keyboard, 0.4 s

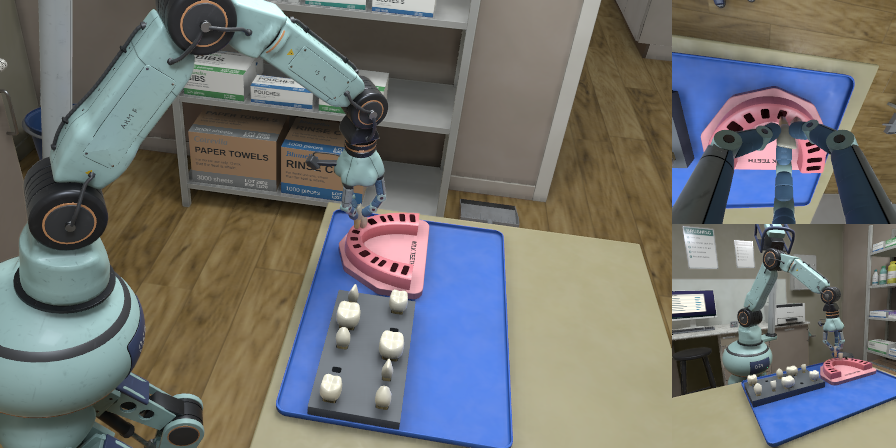R 82 802 1147, 3 100 9, 53 -9 84, 12, tips 0 -13 146, 13 7 146, -13 7 146. Base. Camera 905, 3 59 81, 100 -5 0

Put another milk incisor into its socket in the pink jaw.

> f15 i1 x12
